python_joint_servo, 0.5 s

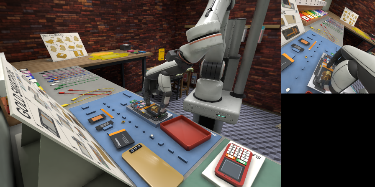R joints -5 8 107 -65 92 100, 551 -103 56, 13 -4 -99, -29 -96 0, 31, tips 21 30 177, 21 102 178, 9 64 89, -14 60 80, -31 59 72. Torso joints 369. Base. Camera 1014 154 344, -75 -52 -41, -57 82 -1
arm.servo_j([-0.085, 0.140, 1.871, -1.139, 1.598, 1.751])
arm.gripper.move(0.031)
arm.move_thumb(0.021, 0.030, 0.177)
arm.move_index(0.021, 0.102, 0.178)
arm.move_middle(0.009, 0.064, 0.089)
arm.move_ring(-0.014, 0.060, 0.080)
arm.move_little(-0.031, 0.059, 0.072)
torso.move(0.369)
base.move(0.000, 0.000, 0.000)

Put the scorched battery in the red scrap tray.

arm.servo_j([-0.291, 0.267, 1.707, -1.150, 1.845, 1.848])
arm.gripper.move(0.016)
arm.move_thumb(0.022, 0.044, 0.175)
arm.move_index(0.023, 0.089, 0.175)
